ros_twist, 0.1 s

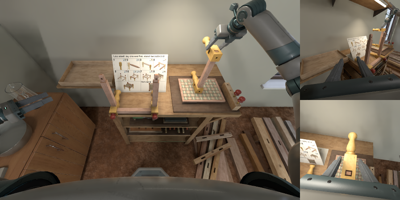R 805 -386 390, 50 1 -87, 1 -100 0, 68. L 517 560 273, 75 -61 -24, -59 -79 16, 54. Base. Head 0 54. Camera 128 1 794, 58 0 -81, 0 -100 0

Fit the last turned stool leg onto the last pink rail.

right_twist: {linear: {x: -0.020, y: 0.003, z: 0.030}, angular: {x: 0.00, y: 0.00, z: 0.00}}
right_gripper: {position: 0.068}
left_twist: {linear: {x: 0.000, y: 0.000, z: 0.000}, angular: {x: 0.00, y: 0.00, z: 0.00}}
left_gripper: {position: 0.054}
cmd_vel: {linear: {x: 0.000, y: 0.000}, angular: {z: 0.00}}
head: {pan: 0.00, tilt: 0.00}
